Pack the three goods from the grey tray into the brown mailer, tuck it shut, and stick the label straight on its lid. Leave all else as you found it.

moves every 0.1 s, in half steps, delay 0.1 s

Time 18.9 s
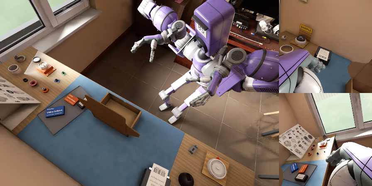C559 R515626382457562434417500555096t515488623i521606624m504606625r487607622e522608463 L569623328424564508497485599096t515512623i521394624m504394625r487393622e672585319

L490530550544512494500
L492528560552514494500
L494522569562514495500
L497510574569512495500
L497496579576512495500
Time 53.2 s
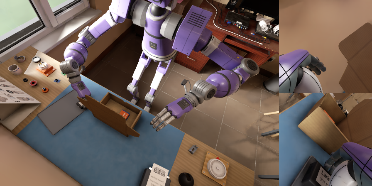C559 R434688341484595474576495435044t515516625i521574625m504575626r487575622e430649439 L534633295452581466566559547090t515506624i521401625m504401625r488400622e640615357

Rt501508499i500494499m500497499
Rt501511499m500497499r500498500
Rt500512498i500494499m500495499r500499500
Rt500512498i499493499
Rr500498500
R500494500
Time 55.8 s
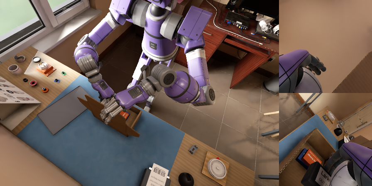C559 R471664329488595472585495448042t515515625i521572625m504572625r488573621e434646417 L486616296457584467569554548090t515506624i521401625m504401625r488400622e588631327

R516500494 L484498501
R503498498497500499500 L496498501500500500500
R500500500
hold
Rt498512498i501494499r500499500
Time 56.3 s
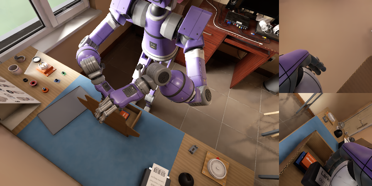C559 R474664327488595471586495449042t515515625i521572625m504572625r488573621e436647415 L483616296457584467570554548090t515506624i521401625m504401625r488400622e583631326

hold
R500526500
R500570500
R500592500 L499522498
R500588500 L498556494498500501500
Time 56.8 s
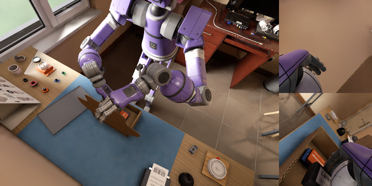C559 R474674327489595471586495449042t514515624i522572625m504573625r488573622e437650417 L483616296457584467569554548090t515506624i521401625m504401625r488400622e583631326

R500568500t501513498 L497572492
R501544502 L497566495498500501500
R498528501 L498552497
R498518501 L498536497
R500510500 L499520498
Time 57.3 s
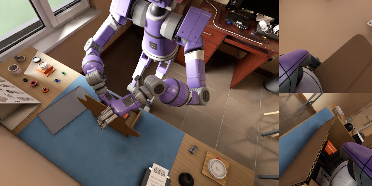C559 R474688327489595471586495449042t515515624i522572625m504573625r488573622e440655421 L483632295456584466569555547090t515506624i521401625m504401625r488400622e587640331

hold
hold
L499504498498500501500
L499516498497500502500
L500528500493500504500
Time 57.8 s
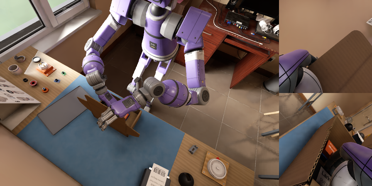C559 R474688327488595471586495449042t514515624i522571625m504572625r488573622e440655421 L483635295456583466569556546090t515506624i521401625m504401625r488400622e587641332

Rt501512499i499494499 L502522503484500508500
L506514508477500513500
L507516510474500515500
L506518513472500516500
L505520511472500516500e520548547
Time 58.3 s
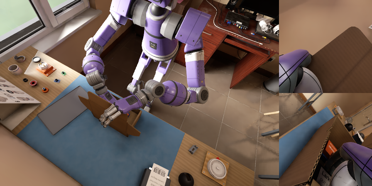C559 R474688327488595470586495449042t514515624i521571625m504572625r488573622e440655421 L484636297448570451562571534090t515506624i521400625m504401625r488400622e592648338

L506522508471500517500e514550553
L504526507471500517500e507558565
L503532505469500518500e496564577
L502538503469498518500e484568588
L501538504469498518500i500502501e470568599
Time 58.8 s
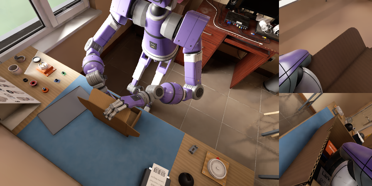C559 R474688327488595470586495449042t514515624i521571625m504572625r488573622e440655421 L486638300439545435550586513090t515506624i521400625m504401625r488400622e595661352

Rt503512498r499499500 L501546502469500518500
L500554500472500516500
L498548497481500511500
hold
L500484500507498496500
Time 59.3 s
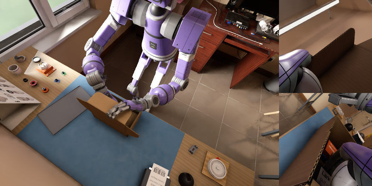C559 R474688327488595470586495449042t515515624i521571625m504572625r487573622e440655421 L486647300434522428538592493090t515506624i521401626m504401625r488400622e584675376

L506452506519498489500
L509438503526500485500
L516446494526500485500
L539466483521500488500i500500499
L563480475516500492500i500499499
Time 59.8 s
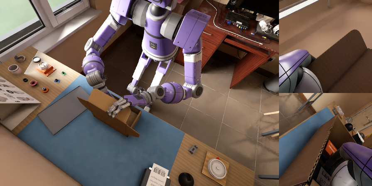C559 R474688327488595470586495449042t515515624i521571625m504572625r487573622e440655421 L489635300438542433548587510089t515506624i521402626m504401625r488400622e596664357

L567488474512502492500
L557492477510502493500i500499500
L543494481507500496500
L527496487505500497500
L513498494
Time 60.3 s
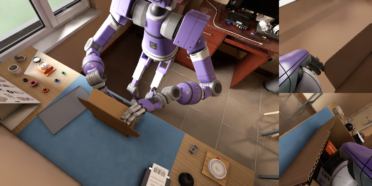C559 R474688327488595470586495449042t515515624i521571625m504572625r487573622e440655421 L504633295441552439553583519090t515506624i521401625m504401625r488400622e614649350

hold
hold
R498506501t501509500i500496500m500497500 L506500491496512479500t500496500i500503500m500503500r500503500
R498504501t500503500i500499500m500499500 L515498483494524458500t500491500i500509500m500509500r500508500
Rt500499500i500501500m500501500r500501500 L522498478492524460500t500487500i500512500m500512500r500512500
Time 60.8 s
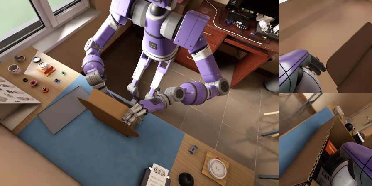C559 R474688327488595471586495449042t515515624i521572625m503572625r487573622e440655421 L506633293443557441563577513086t515504624i521403625m504402625r488402622e618641347

R498504501t500499500m500501500r500502500 L518498483494520470500t500489500i500511500m500512500r500511500
R498502501t500498500i500502500m500502500r500503500 L514498488496520476500t500490500i500505500m500503500r500506500
Rt500498500i500502500m500503500r500503500 L514498488496520479500t499499500m500501500r500501500
R498494501t501494500i500507500m500507500r500507500 L512498489495518482500t500495500i500503500m500502500r500501500e502436489
R498490501t501492500i500510500m500509500r500509500 L509498492497516485500t500486499i500509500m500506500e500452493
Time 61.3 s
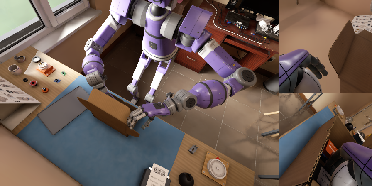C559 R474689327488595471586495449048t514512624i521574625m503575625r487577622e440655421 L510633290448568448581558495061t515490624i521415625m504413625r488414622e624612338

R500488500t501492500r501507500 L506500494497514488500t500498500i500501500m500501500
R500490500t500494500i500505500 L506498494496514491500t500505500m500499500
R500492500m501502500 L507500496498516489500m500499500
R500488500t500498500 L507498496497516488500t500505500
R504462507 L509498492492526484500
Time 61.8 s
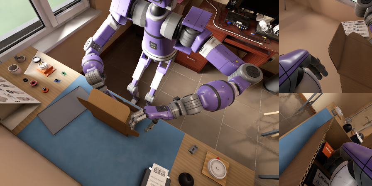C559 R474686327488595471586495449066t515504624i521584625m504584625r488585622e440654421 L512633288449572453586548482059t515490624i521416625m504416625r488415622e624604337

R508426516t500502500 L514496488487542477500
R509406521500496500500t500503500 L515496490484552477500
R507400522498494501500t500504500 L515494490482556481500
R486412519491478504500t500504500 L512496489483554485500
R458426516482458505500t500504500 L509498489481556486500
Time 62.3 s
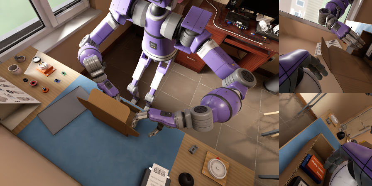C559 R475664332489594469588495453063t515506624i521584625m504584625r488585622e435648419 L516632286445576465576528441059t515491624i521416625m504416625r488415622e617607332

R430440513479450504500 L505504489479556487500e440494468
R411446511476450504500t500501500 L501508490479554490500
R405448506476452504500 L493512493476554492500
R405448499477454506500 L486518497475554495500
R413448486478452507500 L478532500478548496500
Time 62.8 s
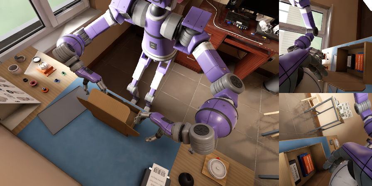C559 R455647334504585447600494497060t515509624i521584625m504584625r488585622e426639422 L516633285437575481536507407059t515491624i521416625m504416625r488415622e601607324

R422444473478450507500 L471548507479540497500
R451466470481458508500 L478540507487524499500
R481498472486468507500 L489518502494510499500
R498518479490478507500
R503516486493486504500
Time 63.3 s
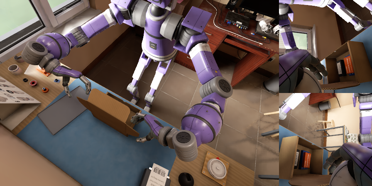C559 R442639327522575438593502536060t515509624i521584625m504584625r488585622e427628410 L511641286433574489511495401059t515491624i521416625m504416625r488415622e589609321

R500508493497492502500
R501504497
hold
hold
R502512499t500501500i500499500m500499500r500499500 L497512502t500498500i500501500m500501500r500501500
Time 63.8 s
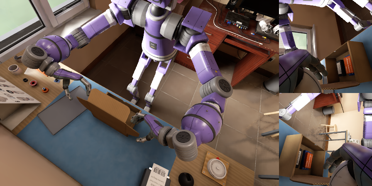C559 R442641326524574437591505541060t515509624i521584625m504584625r488585622e428627407 L511641286434574489512495401059t515491624i521416625m504416625r488415622e589609321

R505524497t500505500i500495500m500495500r500495500 L492524506t500494500i500505500m500505500r500505500
R507528496 L490530507e501506502
R505524497t500505500i500495500m500495500r500495500 L490526507500498500500t500495500i500505500m500505500r500505500
R506522498500504500500t500504500i500495500m500495500r500495500 L493520507502494499500t500496500i500505500m500505500r500505500
R506516498503510501500t500504500i500495500m500495500r500495500 L496516508501490497500t500496500i500505500m500505500r500505500
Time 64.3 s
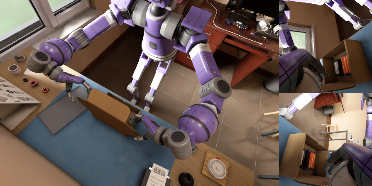C559 R443647325524574437591505540050t515514624i521579625m504579625r488579622e429630408 L509647287434574488513495401048t515485624i521422625m504421625r488420622e589611321

R506508501506516501500t500504500i500495500m500495500r500495500 L500508507501484497500t500496500i500505500m500505500r500505500
R507504503506520501500t499504500i500495500m500495500r500495500 L500504507501480494500t500496500i500505500m500505500r500505500
R509502506506526501500t499504500i500495500m500495500r500495500 L501502512503474493500t500496500i500505500m500505500r500505500
R511500509506532498500t500504500i500495500m500495500r500495500 L503500515506468494500t500496500i500505500m500505500r500505500
R513500513508534497500t500504500i500495500m500495500r500495500 L505500518507466496500t500496500i500505500m500505500r500505500
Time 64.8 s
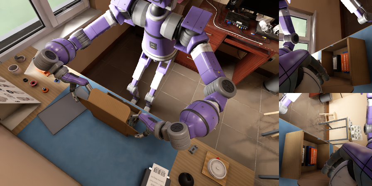C559 R445649326511577438597504522036t515520624i521571625m504571625r488571622e428634413 L509649289441578477532496405034t515479624i521430625m504430625r488428622e596612323

R517500515508536497500t500499500i500495500m500495500r500495500 L504500521507464496500t500501500i500505500m500505500r500501500
R521500513505532497500t500499500i500495500m500495500r500499500 L501502523506468498500i500505500m500505500
R521502510504528495500i500494500m500495500 L497502524506472501500i500505500m500505500r500499500e532490512
R523502506501528494500i500494500m500495500 L494502523506472501500i500505500m500505500
R526500502498526494500i500494500m500495500 L490500524504474502500i500505500m500505500
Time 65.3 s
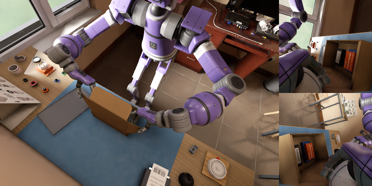C559 R449649329495581441600500491031t515517625i521563626m504563625r488568622e427638422 L509649295452581465559500419030t515483625i521437626m504437625r488429622e606610327

R531502499497524492500t500503500i500494500m500495500 L483502526503476505500t500497500i500506500m500505500
R533504492497524492500t500503500i500494500m500495500 L478502524506476508500t500497500i500506500m500505500
R537504487496524491500i500494500m500495500 L472504523507474510500i500506500m500505500
R538504484493524490500i500494500m500495500 L470504523504476509500i500506500m500505500
R524502489m500495500e506510501 L478502514502486506500m500505500
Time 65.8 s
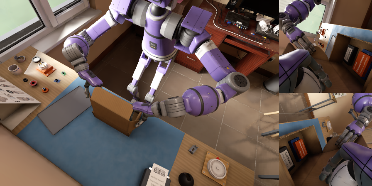C559 R457650327486580441594492468024t515516625i521554626m504555626r488568622e428643425 L504650301457580458577508436023t515483625i521446626m504445626r488429622e611610329

R508500497499504498500t501511499i500495498m500499499r500499500 Lt501483497i500507497m500503498r500502499
R502500499t502525495i499489495m500496497r500497499 Lt503469492i499513493m500505496r500504499
Rt503536489i498485491m500494495r500495499 Lt504460487i499516491m500506495r500505499
Rt503535488i498486492m500493496r500495499 Li499510494
Rt502528489i498488494m500493497 Lt502474490i499513494m501506498r500503499
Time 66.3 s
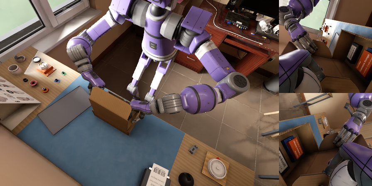C559 R459650327485579441593491463000t516531622i521543622m504548622r488565621e429644426 L502650302457579456579509440000t516468622i520456622m504453621r488433621e611610329

Rt502526490i497485493m500495499r500497499 Lt502474490i499516493m501506499r500503500
Rt502527490i497482491m501493499r500497499 Li498518492m501507499
Rt502528489i497482490m501492498 Lt502471488i498519490m500508498r500502500
Rt503530488m501491497 Lt503470487r500503500
Rt503531487r500499500 Lt503469487
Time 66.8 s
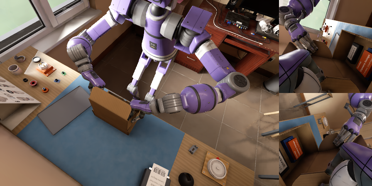C559 R459650327485579441593490463000t516531623i521543623m506545623r488560620e429644426 L502650302457579456579509440000t516469623i520457623m506456623r488437621e611610329

R502502499498500501500t502529488i498485492m500493496 L498504501498500501500t503470488i498515492
R512510504488500508500t502525491i498488494m501494497r500500501 L499512513487500506500t502474490i498512493m499505497r500502500
R527520511476500514500t502522492i498489494m502495497 L501520526476500511500t502477492i499511494m499504498
R528524517470500516500t501520493i499490495m502497498 L506524530471500514500t502479493i499509495m499503498
R521526520470498516500t500519494i498490495m501498499r500499500 L509528528469502518500t501481494m499502499
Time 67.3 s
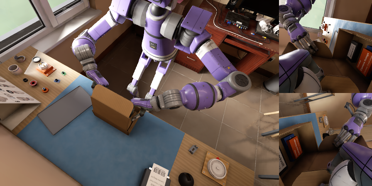C559 R463651328479570432593492464000t517531624i521544623m504543623r488560621e430647430 L503651305453570447579507439000t517469623i520456623m506457623r488440621e614610330

R516528520471498517500t500517494m500499499 L510528522469502518500t501482495m499501500
R515530519469498518500t499516495 L510530522471502517500t501483495
R512532518469500518500 L508532523470502516500t501484495
R512530518471500517500t499516496i498491496m500499500 L509530521470502516500i500510495m500501499
R511530517469498518500 L508530516469500518500e521564542
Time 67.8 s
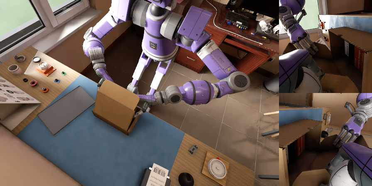C559 R466657334470544415594498465000t517530624i521543623m505543623r488559621e434655447 L505656312443544431578502437000t517469624i519456623m504457623r488440621e622618338

R510530515468498517500 L507530514469500518500
R507528514472500516500 L507530514472500516500t500485496
R506524513477500513500 L508526509476500511500
R506518508482498509500 L506520506481500508500
R503512505488498508500 L504514502487498506500
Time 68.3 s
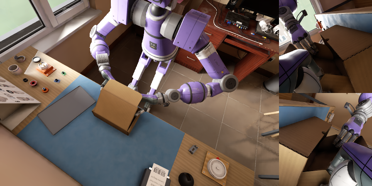C559 R467662338466517407594501466000t516529624i519543623m505543623r488559621e441659460 L508662315438518424577497437000t517470624i520456623m504456623r488440621e627635351

R502508503493500504500 L503510501493498504500
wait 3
Rt499509498i500495498
Rt500501500i500499500m500499500
R503502501t500499500i500501500m500501500r500501500
R503506505t500499500i500502501m500502500r500502500
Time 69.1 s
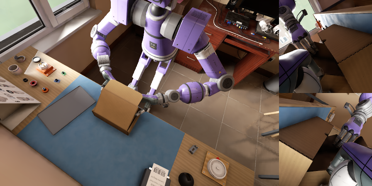C559 R468663338466512407594502466000t516529624i519543623m505543623r488559621e442659462 L508662315438513423578497437000t517470624i520456623m504456623r488440621e627641355

R507514514t500499499i500503501m500503500r500503500
R512518525t501500499i499506502m500504500r500504500
R520514544t501496499i499514502m500512500r500508500
R520506559t500491499i500522502m500522501r500511501 Li499509496
R493500558t500486499i502527501m500526502r500512501 Lt500486496
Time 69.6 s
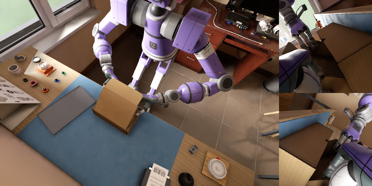C559 R471666344466512407594503466011t516522624i518547624m505549623r488564621e444659468 L508663316438513423578497437000t516469624i520456623m504455624r488440621e627641355

R461500546t499484500i502525501m499524502r500514501 Lt500488496i498508496
R456500532i502520500m499517501r500514501 Lt500486495m500503498
R467500519t499495501m499510500r500512500 Lt500485495i496506497
R485500510t500501501m500505500r500505499 Lt500484495
R497502502t500503500r500500499 Lm501501499
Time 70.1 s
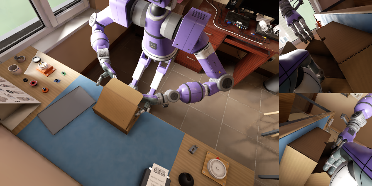C559 R464666356466512407594502466062t515505624i520582625m504581625r488585622e438647479 L508663316438513423578497437000t516470624i522458623m504456623r488440621e627641356

Rt500505500r500497500 Li498507497
hold
R496496501501502497500
R468480507507506481500 Lt502489497m500503499
R443462509514512464500 Lt502492498i502507497m500502499
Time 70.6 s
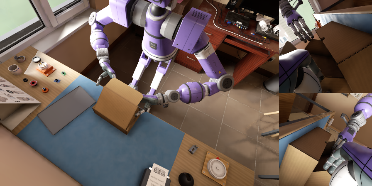C559 R463666356466513407594502466059t515510624i521583625m504583625r488584622e438647480 L508663315438513422578496437000t515469623i518456623m505455623r488440621e627641355

R440452497517518457500 Lt502490498i502509496m500503499
R454452482519520456500e505516489 Lt502491498i501507497
R469450468519520456500e520554465 Lt501489498
R484452458520520458500e529576435 Lt502487496i500508496m500503498
R500454450520522458500e534584403 Lt502485496i499509496
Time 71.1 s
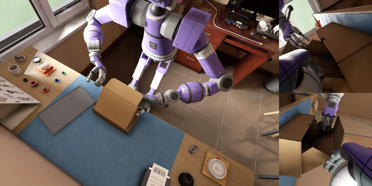C559 R450655354462541417583474450059t515510624i521584625m504584625r488584622e436646478 L508663315438513422578496437000t516470624i521456623m505456624r488440621e627641355

R515458447519524461500
R531460443522526461500
R545462446522528461500 Lm500504498
R557464452520528462500
R569464459519528463500
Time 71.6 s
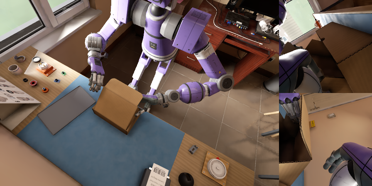C559 R456644340467570437555460427059t515510624i521584625m504584625r488584622e445664444 L508663315438513422578496438000t515469624i519456623m505455624r488440621e627641355

R578464469518530462500
R584466478516532463500e556488383
R586470488514534464500e534472400
R580480497512534463500e514464423 Lt503489497m500503498
R564494505507534464500e510474450 Lt503491497i501508496
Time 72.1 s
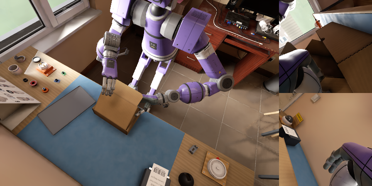C559 R478635333480588458515460410059t515510624i521584625m504584625r488584622e458662410 L508663315438513422578496438000t515469624i519456623m505456624r488440621e627641355

R549510508504534466500e509488474 Lt503489497i500509496
R528530505503522476500e495498503 Lt503487496m500504498
R512542504504510488500e482504519 Lt502485496i496507497
R504532502504504495500e485504517
Lm500503498
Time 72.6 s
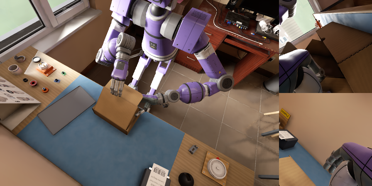C559 R490640335493594465483465408059t515510624i521584625m504584625r488584622e458660406 L508663315438512422578496437000t516470624i524457623m505456623r488440621e627641355

hold
Lt503485496i497508496
Lt502489497i497507497m500502498
Lt501496499i499502499m500501499
L501502502t500501500i501499500m500499500r500499500
Rt501500500 L502504503i502499500m500499500r500498500
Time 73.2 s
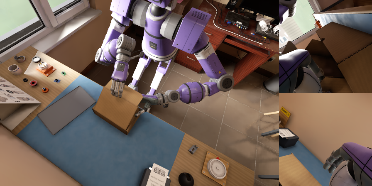C559 R490641335494594466483466408058t515510624i521584625m504584625r488584622e458660406 L508663315438513422578496438000t516470624i521455624m504455623r488440621e627641355

L503508505t500502500i501499501m500498500r500497500
L509516511t501502500i501498501m500498500r500497500
L517522522t501505500i501493502m500492501r500494500
L528516539t500509500i501484502m500485501r500489501
Rt500499500 L541504547t499513500i501476502m500481502r500485501
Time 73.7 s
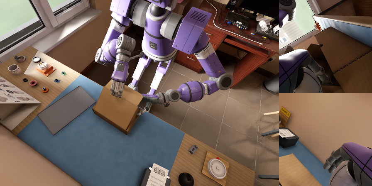C559 R490641335494594466483466408058t515511624i521584625m504584625r488584622e458660406 L511667319438513422578496437009t516475624i523450625m504450624r488435621e629643360

L555500521t499516500i499477500m500481501r500484501
L559500487i499482499m500481501r500487500
L549500477t500505500i497490499r500493500
L532500483498500501500t500499500r500499500
L516502492t500497500r500503500
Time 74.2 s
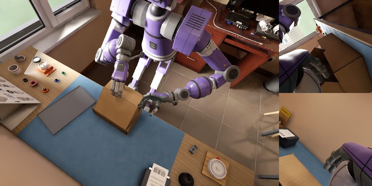C559 R490641335494594466483466408059t515510624i521584625m504584625r488584622e458660406 L525667321438513423578496437053t515491624i522422625m504422625r488415622e638637370

L505500497t500496500r500504500
hold
Lt500498500r500502500
L502500496504500499500
L517494482522496497500
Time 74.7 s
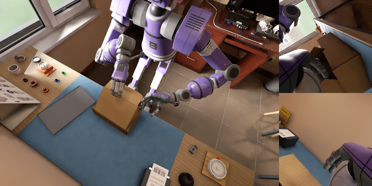C559 R490641335494594466483466408059t515510624i521584625m504584625r488584622e458660406 L526667320438512423578496437050t515487624i521421625m504421626r488420622e639637371

L529486464540494495500
L522478449549494494500
L507474445547492495500
L496478455535492495500
L492486470524494496500
